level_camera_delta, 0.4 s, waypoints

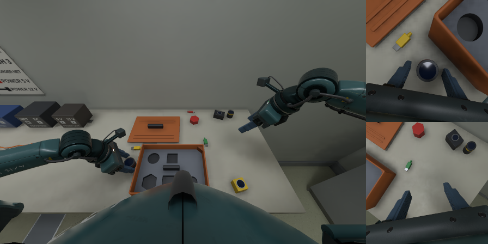R 240 330 312, -29 91 29, 69 -1 72, 69. L -221 469 226, 30 93 20, 56 0 -83, 66. Base. Head 0 46. Camera 496, 0 72 70, 100 0 0

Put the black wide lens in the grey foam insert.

R500500500 L500500499500500500466 E501499
